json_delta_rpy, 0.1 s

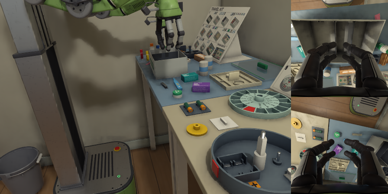R 434 -341 997, 0 1 -100, -22 97 0, 24, tips 18 -20 147, 18 20 147, -18 20 147, -18 -19 146. L 494 -8 931, 1 0 -100, 9 100 0, 15, tips 18 16 146, 18 -15 147, -18 -15 147, -18 15 146. Base. Camera 246 -1069 1147, 10 91 -41, 98 -16 -11

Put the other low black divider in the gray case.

{"right": {"grip": 0.20}, "left": {"position": {"x": 8.7, "y": 20.0, "z": -1.6}, "rotation": {"roll": 0.0, "pitch": 0.0, "yaw": 0.9}, "grip": 0.14}}
